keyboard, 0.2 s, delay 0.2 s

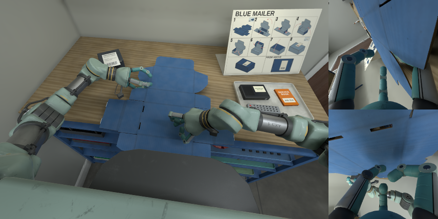R 48 524 291, -55 77 32, -68 -19 -71, 10, tips 0 0 147, 17 9 108, -17 10 108. L -76 510 511, 93 36 4, -36 93 -7, 49, tips 0 33 147, 28 -16 147, -28 -16 147. Base. Head 7 55. Camera 1430, 0 82 57, 100 0 0

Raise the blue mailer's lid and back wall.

R> f10 w1 L> x1
